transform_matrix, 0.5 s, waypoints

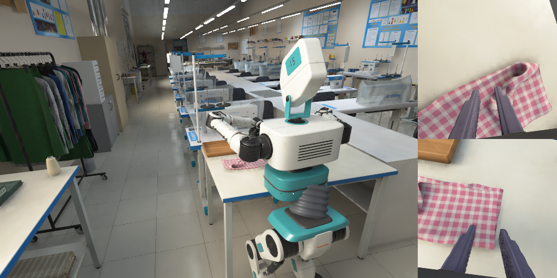R 407 -115 86, 56 -5 -83, -9 -100 0, 43. L 436 64 58, 11 20 -97, 41 88 23, 27. Base. Camera -758 658 743, 89 -26 -37, -30 -95 -5
right matrix: 0.823 -0.093 0.560 0.407 -0.079 -0.996 -0.049 -0.115 0.562 -0.004 -0.827 0.086; gripper: 0.043
left matrix: -0.907 0.406 0.109 0.436 0.420 0.884 0.205 0.064 -0.013 0.231 -0.973 0.058; gripper: 0.027
base: 0.000 0.000 0.000

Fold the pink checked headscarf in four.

right matrix: 0.823 -0.093 0.560 0.407 -0.079 -0.996 -0.050 -0.115 0.562 -0.004 -0.827 0.085
left matrix: -0.981 0.192 0.016 0.447 0.192 0.976 0.105 0.079 0.004 0.106 -0.994 0.086
